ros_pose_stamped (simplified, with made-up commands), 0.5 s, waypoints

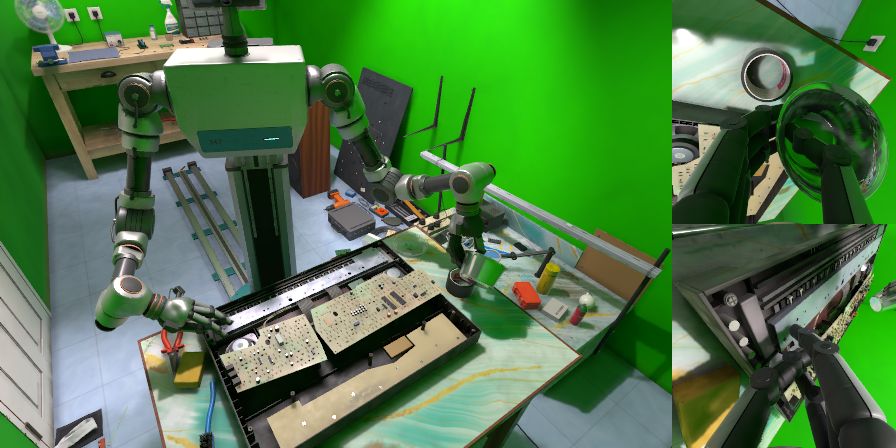R 513 -104 66, 3 77 -63, -20 62 75, 0, tips 0 25 136, 23 15 155, 0 33 156, -23 9 155. L 426 590 141, 28 7 -96, 72 65 26, 0, tips 0 8 143, 23 -4 145, 0 -7 146, -23 -5 146. Base. Camera 1162 116 882, -79 11 -61, 13 99 0
right_pose: {position: {x: 0.5132, y: -0.1042, z: 0.0660}, orientation: {x: -0.086, y: 0.900, z: 0.425, w: 0.057}}
right_gripper: {position: 0.0000}
right_thumb: {thumb_x: 0.0000, thumb_y: 0.0252, thumb_z: 0.1362}
right_index: {index_x: 0.0230, index_y: 0.0153, index_z: 0.1554}
right_middle: {middle_x: 0.0000, middle_y: 0.0331, middle_z: 0.1559}
right_ring: {ring_x: -0.0230, ring_y: 0.0091, ring_z: 0.1552}
left_pose: {position: {x: 0.4256, y: 0.5902, z: 0.1415}, orientation: {x: 0.410, y: 0.900, z: 0.090, w: 0.115}}
left_gripper: {position: 0.0000}
left_thumb: {thumb_x: 0.0000, thumb_y: 0.0077, thumb_z: 0.1434}
left_index: {index_x: 0.0230, index_y: -0.0040, index_z: 0.1453}
left_middle: {middle_x: 0.0000, middle_y: -0.0068, middle_z: 0.1462}
left_ring: {ring_x: -0.0230, ring_y: -0.0051, ring_z: 0.1458}
base: {forward: 0.0000, left: 0.0000, turn_left: 0.000}

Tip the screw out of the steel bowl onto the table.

right_pose: {position: {x: 0.5130, y: -0.1043, z: 0.0659}, orientation: {x: -0.086, y: 0.899, z: 0.425, w: 0.057}}
right_thumb: {thumb_x: 0.0000, thumb_y: 0.0312, thumb_z: 0.1302}
right_index: {index_x: 0.0230, index_y: 0.0110, index_z: 0.1561}
right_middle: {middle_x: 0.0000, middle_y: 0.0219, middle_z: 0.1555}
right_ring: {ring_x: -0.0230, ring_y: 0.0090, ring_z: 0.1552}
left_pose: {position: {x: 0.5172, y: 0.6108, z: 0.1263}, orientation: {x: 0.078, y: 0.980, z: 0.049, w: 0.178}}
left_thumb: {thumb_x: 0.0000, thumb_y: -0.0166, thumb_z: 0.1276}
left_index: {index_x: 0.0230, index_y: 0.0062, index_z: 0.1403}
left_middle: {middle_x: 0.0000, middle_y: 0.0107, middle_z: 0.1377}
left_ring: {ring_x: -0.0230, ring_y: 0.0095, ring_z: 0.1389}
base: {forward: -0.0001, left: -0.0001, turn_left: 0.000}
